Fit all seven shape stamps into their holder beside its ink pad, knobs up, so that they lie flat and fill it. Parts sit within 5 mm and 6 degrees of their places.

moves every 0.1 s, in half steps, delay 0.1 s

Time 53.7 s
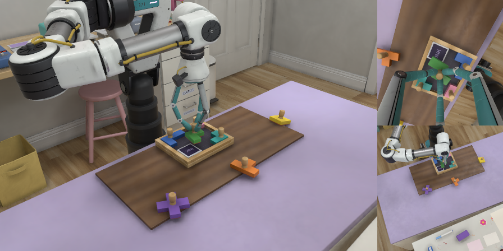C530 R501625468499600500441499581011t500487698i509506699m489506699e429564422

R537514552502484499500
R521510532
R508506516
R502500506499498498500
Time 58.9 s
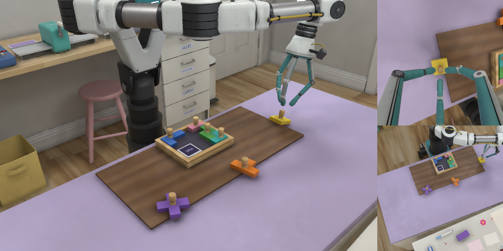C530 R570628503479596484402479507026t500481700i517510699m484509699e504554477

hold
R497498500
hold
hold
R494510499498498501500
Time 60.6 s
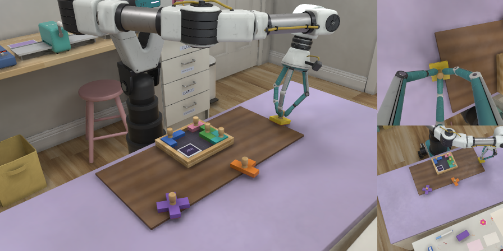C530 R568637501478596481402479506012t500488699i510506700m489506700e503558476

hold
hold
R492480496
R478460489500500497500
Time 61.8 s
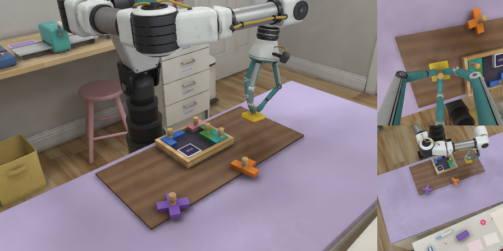C530 R537622482488599489401489503011t500489699i510506700m489506699e473551439

R363474421511496491500t500513496m517489492
R367478423511498491500
R372486426509498492500
R383494433509498492500
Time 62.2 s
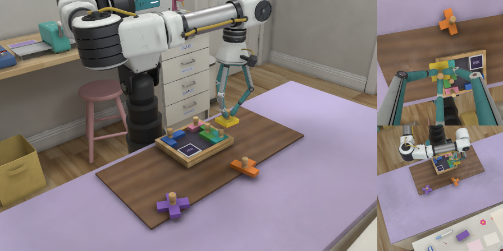C530 R517619469495600495400495500011t500489699i510506700m489506699e446552426

R406514448506498495500
R433532465505498496500
R462546482
R484548493
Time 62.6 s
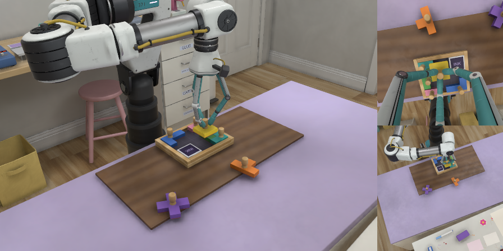C530 R504623462498600498400498499011t500489699i510506700m489506699e428556422

R496534498
hold
hold
hold
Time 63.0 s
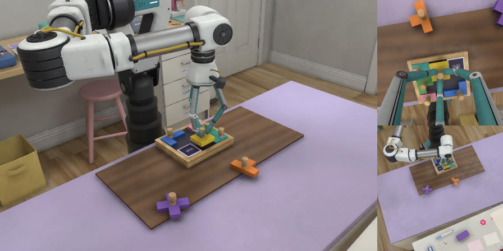C530 R503627462498600498400498499011t500489699i510506700m489506699e427558422

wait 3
R501498504
hold
hold
R501498504
R501500504503500500500
R501502504503498500500
R501504504
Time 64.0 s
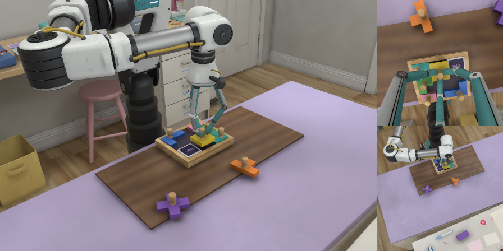C530 R503628462498600498400498499011t500489699i510506700m489506699e427558421

R503506503
R501508502
R501510502
R500512503
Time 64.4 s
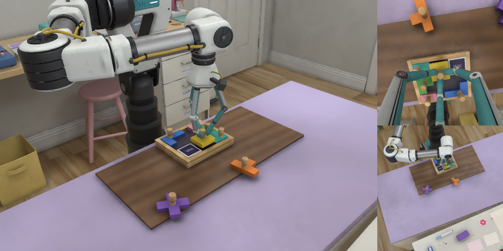C530 R504629462498600499400498498011t500489699i510506700m489506699e427559422

R500512503
R501512502
R503510500
R503508500
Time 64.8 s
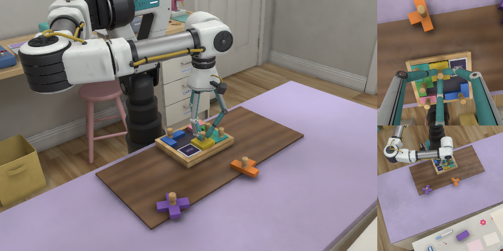C530 R504631462498600499400498498011t500489699i510506700m489506699e427560422

R501506502
R501502502
hold
hold
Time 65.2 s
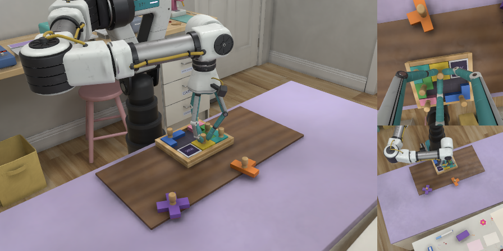C530 R504632462498600499400498498011t500489699i510506699m489506699e427561422

Rt500506498i491495496m509494496
R500496503t500499500i500500501m501500500
Ri501500500m499500500
R500492503t500499500i501501500m499501500
R501476502t500498500i502501500m499501500
R503456500t500497500i502501500m498501500
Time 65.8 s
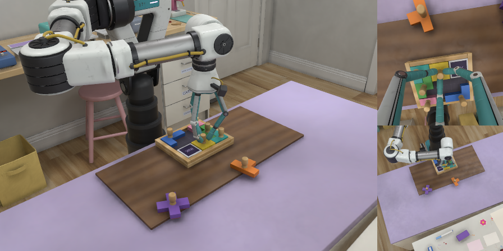C530 R504631462498600499400498498016t500486699i512507700m487507700e427560422

R512444490t500495500i505503500m496502500
R528444477500498500500t500498500i502501499m498501499
R553464451500496500500t500495500i505503499m496503499
R577484427502494499500m497502500
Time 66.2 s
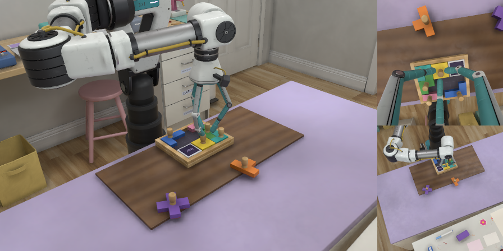C530 R507623458498600499400498497024t500481699i516509699m483509699e429557422

R594508410500494497500
R599524403500494497500
R591540413500494497500
R577552427499494496500
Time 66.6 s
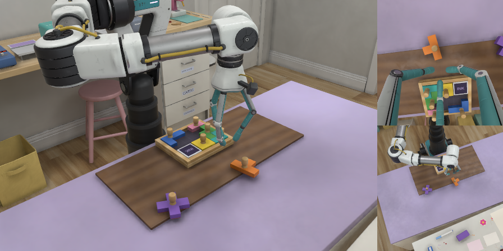C530 R523626444498600501400498494031t500478699i519511699m481511699e437558423

R552556450
R530554473
R512536490
hold
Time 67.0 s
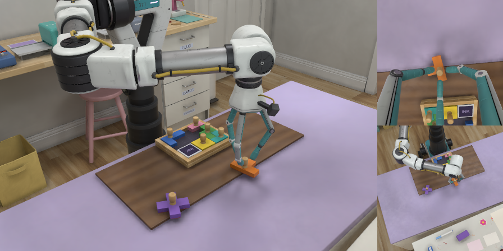C530 R530635437500600500400500492031t500478699i519511699m481511699e442562424

hold
hold
hold
R500500503t500502500i499499500m503499500
R500502503t500504500i497498500m504498500
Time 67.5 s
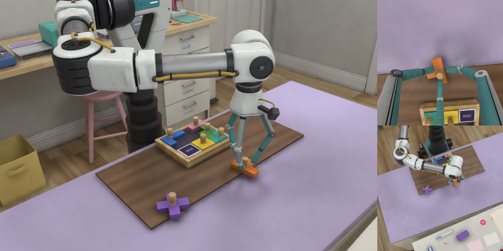C530 R530636437500600500400500492031t500478699i519511699m481511700e441563424

Rt500504500m504498500
Rt500504500i497498500m504497500
Rt500504500i497498500m504497500
R500494503t500504500i497498500m504497500
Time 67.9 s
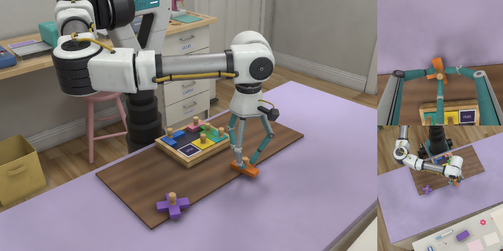C530 R530636437500600500400500492021t500484699i515509699m486508700e441563424

R500476503498498501500t500504500i497498500m504498500
R497452505498494501500t500499500i497498500m501500500
R481428518500478500500t500499500i496498500
R461418532500460500500t500505498i495497498m507496497
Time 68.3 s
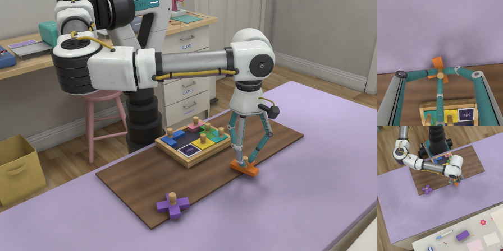C530 R529632437500600499400500491015t500485699i513507699m489506700e441560424

R437426546500436500500t500511497i490494496m513492495e449462488
R419442556501416502500t500515495i485491493m518489492
R408460565501404502500i484491493
R405474567501400502500
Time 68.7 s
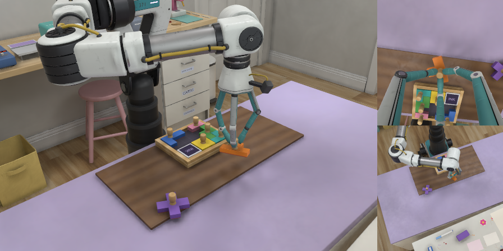C530 R520622444500600499410500457011t500487699i511506699m491506699e432555422

R403482568501398502500m516489493
R403490568500400503500
R405496567500402503500
R411504565501406502500
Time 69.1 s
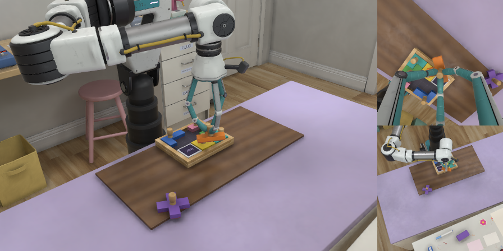C530 R504619454501600499446500416011t500488699i511506698m491506699e421555421

R423518555501420502500
R440532544501436502500
R463542528501460502500
R483544517e480518501
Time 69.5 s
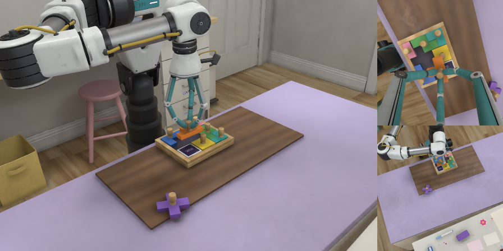C530 R492622462501600499486499401011t500488699i511506698m491506699e414558421

R495532507
hold
hold
R500500503
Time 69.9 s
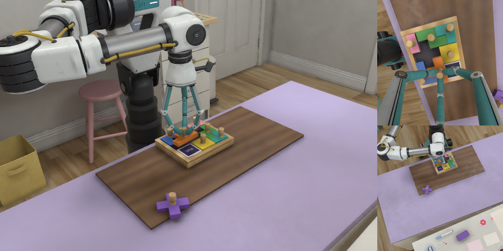C530 R491627463500600500492500400011t500488699i511506698m491506699e413559421

hold
hold
R501498502504502507500
R503496500510502518500
R504498499513504523500
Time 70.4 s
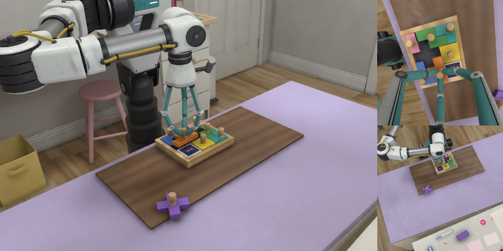C530 R490628463499600501492501400011t500488699i511506698m491506699e415559421

R506502501510502518500
R503504503
R500504503
R500506503
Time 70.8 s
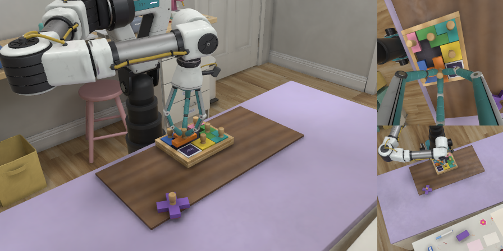C530 R490628463489599506490505401011t500488699i511506698m491506699e418560421

R500508503
R500510503
R500512503
R500512500
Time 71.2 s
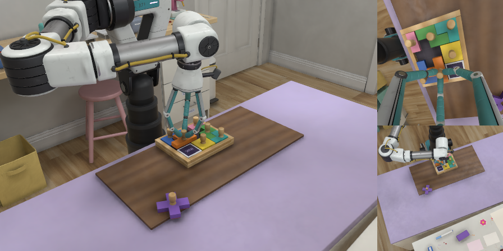C530 R490630463489599506490505401011t500488699i511506698m491506699e418561421

R500512500
R500510497
R499508498
hold
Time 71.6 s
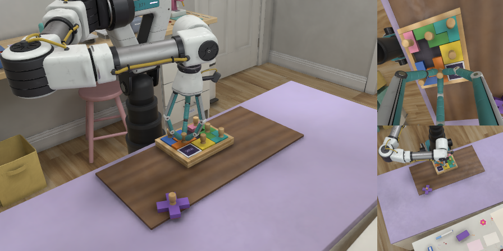C530 R490632462489599506490505401011t500488699i511506698m491506699e418562421

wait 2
Rt500507498i492496497m508495497
Rt500501500i500500501m500500501
Rt500499500i501500500m499500500
R500496503t500498500i501501500m499501500
R500476503i502501499m498501499
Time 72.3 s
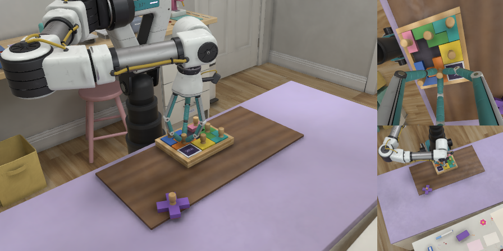C530 R490632462489599506490505401015t500485699i512507699m489507699e418562421

R499454498t500498500
R498444478499498498500t500497500i503502500m497502500
R494450451499496498500i502501500m496502500
R490470412498492494500t500496500i504503501m494503500
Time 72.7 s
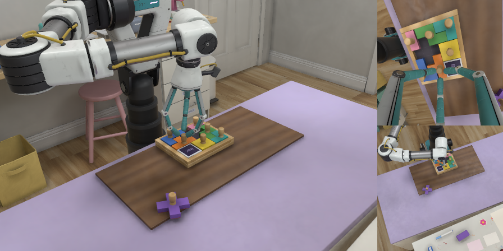C530 R490625459490599505491504401022t500482699i515508698m486509699e416559421

R485492381496490493500
R482510357496488493500i503502501
R479522347496486493500t500499500e427502508
R480528346495486491500
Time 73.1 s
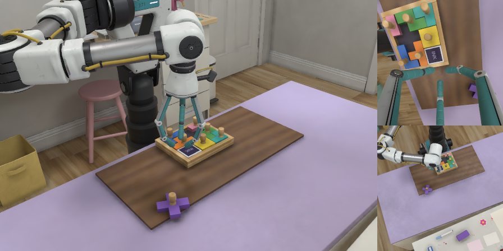C530 R488626438494600504497504400030t500479699i518511699m482511699e405559421

R480532346495486491500
R481534356492486491500
R482534367494488492500
R486534398494490492500
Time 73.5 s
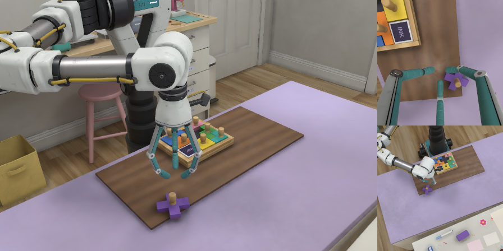C530 R485631414498600502505502400030t500478699i518511699m482511699e398560423

R490530428
R495522463496496498500
hold
R500502497
